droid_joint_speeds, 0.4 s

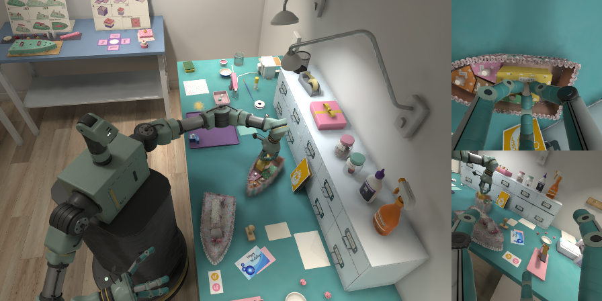R joints 5 47 23 138 -98 65 -118, 401 -217 275, 57 82 -7, 81 -58 -12, 142, tips 0 -82 147, 71 41 147, -71 41 147. L joints 77 60 -64 64 -154 137 71, 494 543 98, -13 1 -99, -51 86 8, 10, tips 0 13 146, 12 -6 146, -11 -6 146. Torso joints 253. Base. Camera 716 -453 1304, -26 59 -76, 90 44 3

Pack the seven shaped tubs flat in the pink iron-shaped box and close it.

[0.00, 0.00, 0.00, -0.01, 0.00, 0.00, 0.00, 0.00, 0.000, 0.000, 0.000, 0.000, 0.000, 0.000, 0.000, 0.000, 0.000, -0.04, 0.07, -0.23, 0.09, 0.40, -0.39, 0.33, 1.00, 0.000, 0.000, 0.000, 0.000, 0.000, 0.000, 0.000, 0.000, 0.000, 0.000, 0.000, 0.000, 0.000]
